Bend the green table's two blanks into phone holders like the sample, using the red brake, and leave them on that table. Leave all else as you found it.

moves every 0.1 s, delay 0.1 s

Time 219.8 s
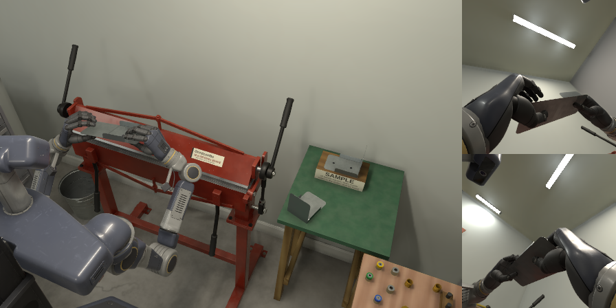C544 R422718502406495534502401490000t517541623i522552626m505549625r488545620l473549609e448793434 L391719514599490503510599508028t515477624i521432625m503433625r488432621l473430609e329801464

L501499502495516504500t500496500
L501498503496516505500
L501498503496516505500
Rt499527486r501498499 L501498503495516504500t500497500
L501499503495515504500
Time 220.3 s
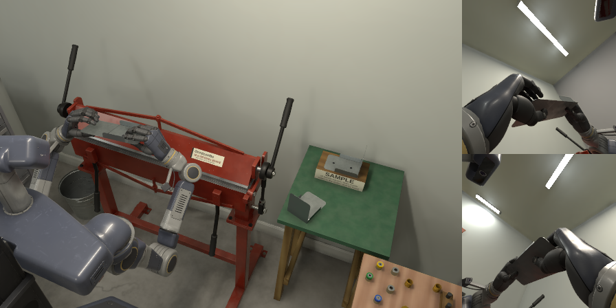C544 R422718502406495534502401490000t517541623i522552626m505549625r488545620l473549609e448793434 L392719515596497473502600497026t515474624i521432625m503433625r488432621l473430609e327796476

L501499502497512503500
L501499500498508502500t500498500
L501499499499505502500
hold
L500499499500500500500t500499500
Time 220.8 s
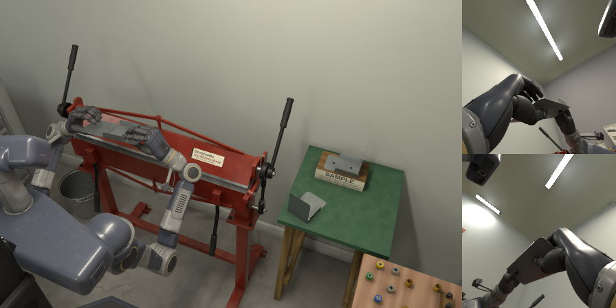C544 R422718502406495534502401490000t517541623i522552626m505549625r488546621l473549609e448793434 L392719515590500457496600492025t515473625i521432625m503433625r488432621l473430609e327793482

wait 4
R500499498
hold
hold
hold
Rt498527487i497478489m500496499r500498499 L502499499499501500500i500505500m501506500r500504500l500505500
L504499500497502501500
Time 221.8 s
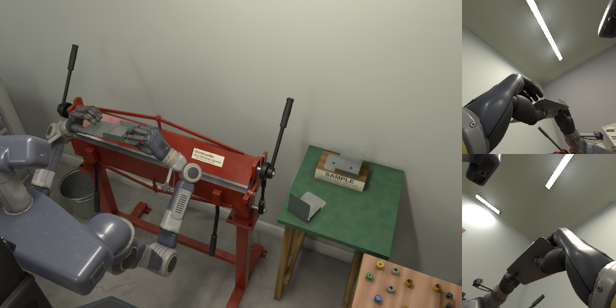C544 R422718502406495534502401490000t516541623i522552626m505549625r488546621l473549609e448793434 L392719515590500457496600491024t515474625i521434626m504435626r488433621l472431609e327793481

L505500500497502502500i500506500m500506500r500504500l500505500
L505500499497502502500i500506500m500506500r500504500l500505500
R500499499 Li500506500m500506500r500504500l500505500
Li500506500m500506500r500504500l500505500
Li500506500m500506500r500504500l500505500
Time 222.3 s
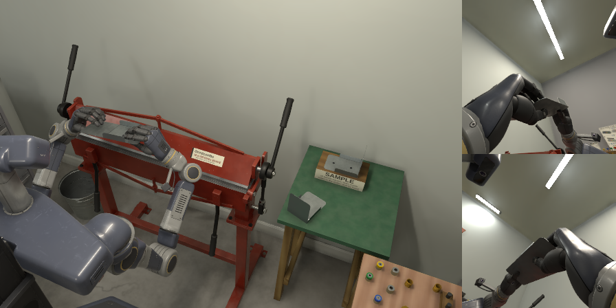C544 R422718502406495534502401490000t516541624i521552626m505549626r488546621l473549609e448793434 L394719515589500454494599487014t515474625i521443626m504445626r488440621l472440609e328793482

Li500506500r500504500l500505500
Lt500493499i500502499m500501499r500510500l500508500
Lt501483496i500506497m500502498
Lt503473490i499510494m500504496
R500499499500500499500 Lt503471487i499512493m500506496
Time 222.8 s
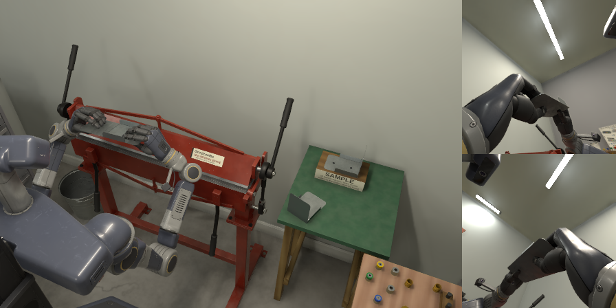C544 R422718502406495534502401490000t516541624i521551626m505549626r488546621l473549609e448793434 L394719515589500454494599487000t516462622i520451624m504450624r487450622l472449609e328793482

R500499499498500498500 L500499499501501501500t503477489r501505498
R500499498496499496500 L499498499502501504500t503477490i500513494m501507498l500502500
R500498498493500493500 L499498499504501508500i500514494
R501497498490500489500 L499497499506501511500i501515494e488487518
R501497498488500487500 L500496498507501513500t503475489i501515494m500507497
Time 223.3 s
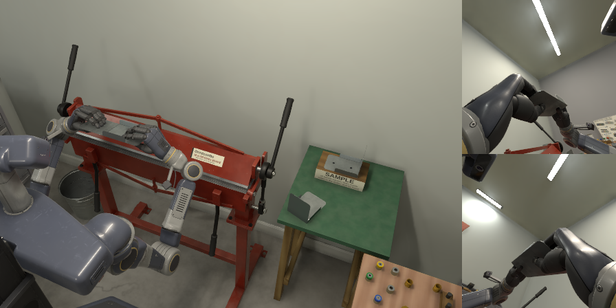C544 R422718502406509533491400501000t516540624i521551626m505549626r488545620l473549609e452791435 L394719515588512453483598493000t516462622i520451624m505451624r488453621l472451609e325789487

R500497499488501487500 L500496498507501514500
R500497499488501487500t498528486m500496497r500499500e524485505 L500497499507501514500
R500497499488502486500 L500497498508501514500
R500499499489502486500 L500498498508501514500
R499501499489501485500t498527487i498479490m500492496r501496498 L501501497508502515500t502475488i499518491m502509495r500501500
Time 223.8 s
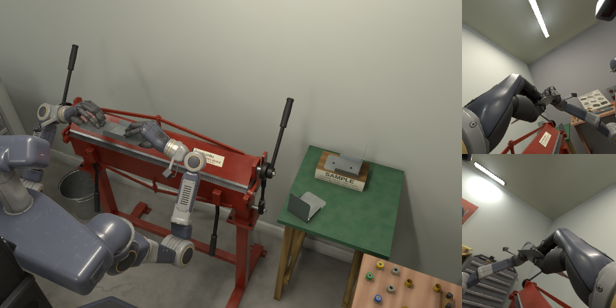C544 R422718502412536531469407522000t514541623i521554627m504553627r487549622l473549609e463784438 L394718515581538455460592506000t517461622i520448626m503449626r488452621l472451609e319780497

R497505500491499483500t499525488m500489494 L502506497509502517500t501477489m502512493r500502499
R495510501493498481500t500524489m501487493r502493496 L504510496510502519500t500478491i499520491m502515492e488474518
R494512501493497481500t500523491i498473488m502484492 L505513494511503521500
R492512501492496479500t500523491r501494497 L507516492511504524500t498478492i499524490m504517491r500501500
R491512502492495478500r500497498 L508516492512504525500t497479492m502516492
